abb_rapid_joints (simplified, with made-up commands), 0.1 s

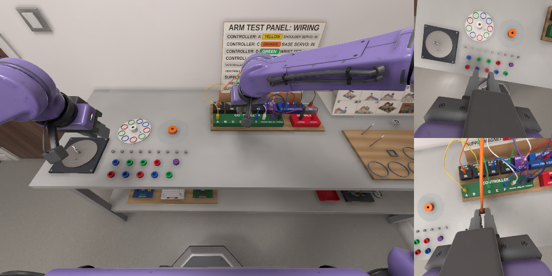R joints 147 18 36 105 -53 -52 76, 571 -120 201, 48 -2 -88, 2 -100 3, 11. L joints 169 76 35 132 -50 -100 80, 422 291 244, 37 0 -93, 0 -100 0, 21. Torso joints 686. Head 0 52. Camera 126 0 596, 62 0 -78, 0 -100 0
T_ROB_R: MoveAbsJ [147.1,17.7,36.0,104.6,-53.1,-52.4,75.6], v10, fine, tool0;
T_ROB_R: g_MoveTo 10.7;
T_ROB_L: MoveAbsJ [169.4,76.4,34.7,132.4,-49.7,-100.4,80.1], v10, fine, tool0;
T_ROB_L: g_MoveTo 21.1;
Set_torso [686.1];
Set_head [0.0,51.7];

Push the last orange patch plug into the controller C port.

T_ROB_R: MoveAbsJ [138.4,11.5,30.3,101.0,-69.6,-38.5,84.9], v400, fine, tool0;
T_ROB_R: g_MoveTo 0.0;
T_ROB_L: MoveAbsJ [169.3,76.3,34.7,132.3,-49.6,-100.3,80.0], v10, fine, tool0;
